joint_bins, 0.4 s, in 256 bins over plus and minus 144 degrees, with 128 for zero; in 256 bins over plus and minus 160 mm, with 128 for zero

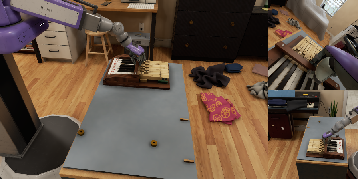R joints -26 66 55 -28 -33 45, 602 234 93, 1 1 -100, 100 1 1, 14, tips 15 31 122, 23 61 123, 7 61 123, -8 29 64, -17 31 56. Torso joints 688. Base. Camera 699 -758 663, -9 79 -61, 99 12 0

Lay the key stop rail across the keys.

128 128 129 128 128 128 0 128 128 128 128 128 128 128 128 128 128 128 128 128 128 128 128 128 128 128
